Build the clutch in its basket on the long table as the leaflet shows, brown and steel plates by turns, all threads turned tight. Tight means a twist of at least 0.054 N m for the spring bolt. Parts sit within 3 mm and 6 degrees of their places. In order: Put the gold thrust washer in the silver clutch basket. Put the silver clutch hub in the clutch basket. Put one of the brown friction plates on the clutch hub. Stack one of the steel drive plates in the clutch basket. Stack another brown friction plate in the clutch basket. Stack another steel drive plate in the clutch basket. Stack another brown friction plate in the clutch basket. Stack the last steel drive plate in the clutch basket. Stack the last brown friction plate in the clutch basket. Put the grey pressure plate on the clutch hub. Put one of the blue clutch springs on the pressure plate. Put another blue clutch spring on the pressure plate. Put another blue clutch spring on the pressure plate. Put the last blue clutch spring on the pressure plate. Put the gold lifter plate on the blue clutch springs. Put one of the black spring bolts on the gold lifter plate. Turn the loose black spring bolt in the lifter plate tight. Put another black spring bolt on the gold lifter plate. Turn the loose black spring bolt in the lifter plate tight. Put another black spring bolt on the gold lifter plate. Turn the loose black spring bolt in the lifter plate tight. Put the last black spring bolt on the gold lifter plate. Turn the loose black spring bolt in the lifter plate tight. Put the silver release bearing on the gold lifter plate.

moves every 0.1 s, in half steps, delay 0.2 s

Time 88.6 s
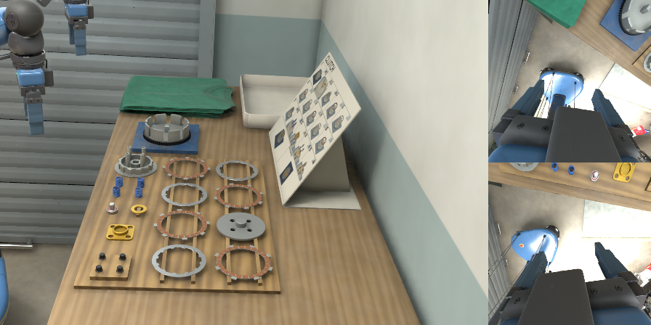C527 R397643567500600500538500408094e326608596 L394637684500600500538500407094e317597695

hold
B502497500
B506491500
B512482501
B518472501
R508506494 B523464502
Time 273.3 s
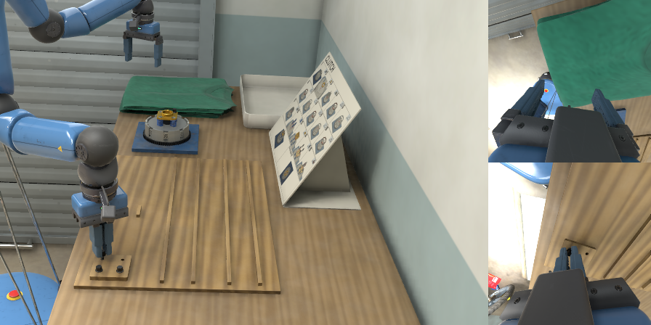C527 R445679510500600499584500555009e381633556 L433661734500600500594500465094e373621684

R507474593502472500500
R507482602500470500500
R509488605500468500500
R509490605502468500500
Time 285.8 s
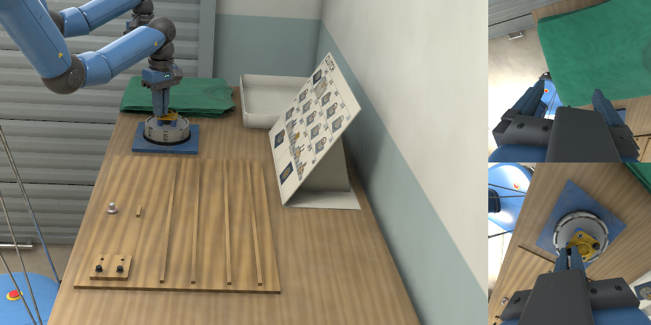C527 R456670655500600500588500547009e408622592 L433661734500600500594500465094e373621684

R500500500500610500497
R500500500500608500497
R500500500500608500497
R500500500500610500497
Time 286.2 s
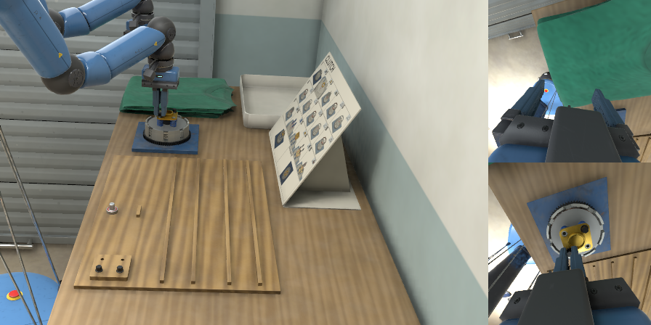C527 R456670655500600500597500475009e408622592 L433661734500600500594500465094e373621684

R500500500500610500497
R500500500500608500497
R500500500500608500497
R502500500500610500497
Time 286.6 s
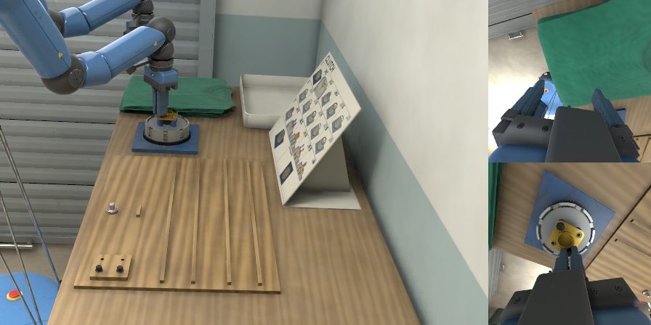C527 R456670655500600500537500407009e408622592 L433661734500600500594500465094e373621684

R502500500500610500497
R500500500500608500497
R500500500500608500497
R500500500500608500500
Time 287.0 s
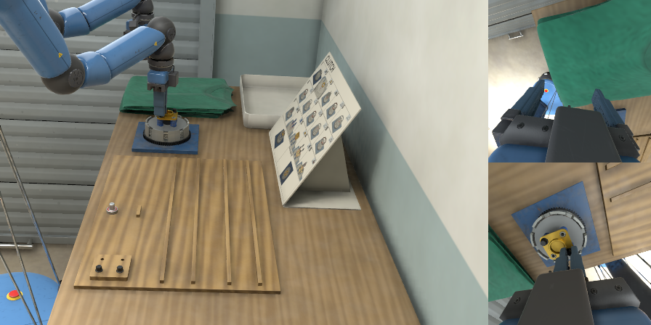C527 R456670655500600500456500410009e408622592 L433661734500600500594500465094e373621684

R500500500500610500500
R500500498500610500500
R500498498500608500500
R500498498500608500500
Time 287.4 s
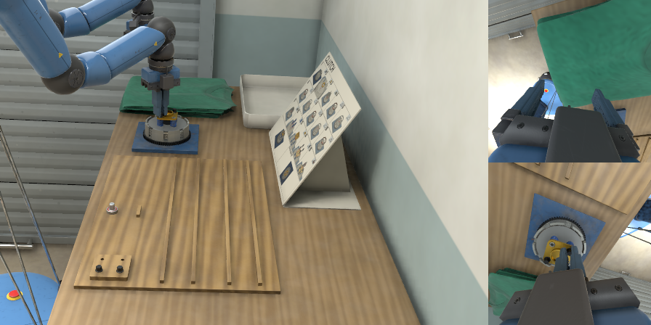C527 R456670655500600500407500463009e408622592 L433661734500600500594500465094e373621684

R500498500498602500500
R500498500498564500500
R500498498500520500497
R500498498500502500497
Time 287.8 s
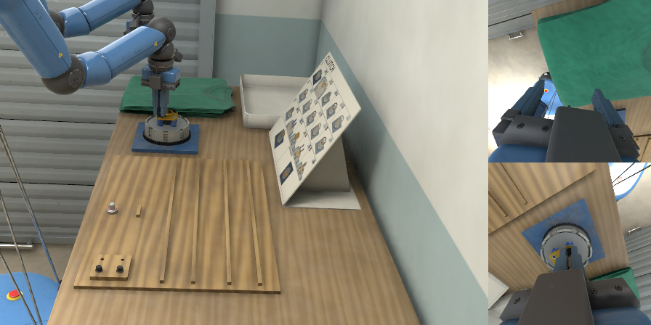C527 R456670655500600500407500538009e408621592 L433661734500600500594500465094e373621684

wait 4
R500498500500500500510
R498498500500500500506
hold
hold
